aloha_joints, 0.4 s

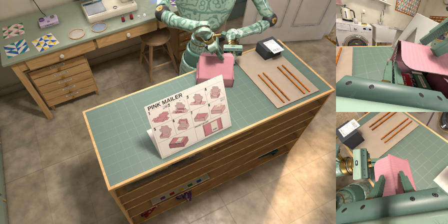R joints 79 -4 -74 68 108 -81 -12, 474 182 182, -8 56 -82, 98 18 3, 40. L joints -1 41 -37 127 -31 -70 98, 450 252 111, 97 15 -18, 15 -99 -2, 2. Torso joints 348. Base. Camera 1644 225 1220, -56 -18 -81, -26 96 -4
[-0.021, 0.714, -0.650, 2.220, -0.536, -1.224, 1.711, 0.02, 1.379, -0.074, -1.298, 1.180, 1.892, -1.411, -0.217, 0.36, 0.348, 0.000, 0.000, 0.000]

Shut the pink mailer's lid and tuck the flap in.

[-0.018, 0.713, -0.646, 2.227, -0.523, -1.228, 1.704, 0.00, 1.385, -0.079, -1.371, 1.234, 1.698, -1.349, -0.183, 0.19, 0.348, 0.000, 0.000, 0.000]
